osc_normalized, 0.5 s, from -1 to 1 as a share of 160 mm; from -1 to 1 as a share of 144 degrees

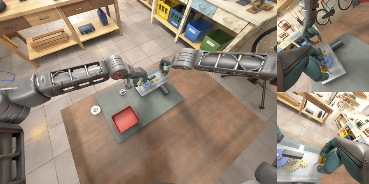R 588 -221 109, -1 0 -100, 100 8 -1, 32, tips 15 23 124, 24 70 125, 7 70 126, -10 40 66. L 514 -58 112, -1 -1 -100, -46 89 -1, 31, tips 15 -24 125, 23 -70 126, 6 -70 125, -10 -40 66. Base. Head -8 64. Camera 222 -8 597, 44 -6 -90, -13 -99 0

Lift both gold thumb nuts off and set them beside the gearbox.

[-0.002, 0.002, 0.004, -0.002, -0.001, -0.309, 0.64, 0.001, 0.022, -0.006, 0.000, -0.027, -0.006, 0.000, -0.029, -0.006, 0.000, 0.000, 0.000, 0.009, 0.001, 0.007, 0.001, -0.003, -0.308, 0.92, 0.008, -0.052, -0.012, 0.001, 0.038, -0.011, 0.000, 0.028, -0.006, 0.000, 0.000, -0.007, 0.000, 0.000, 0.000, 0.000, 0.000]
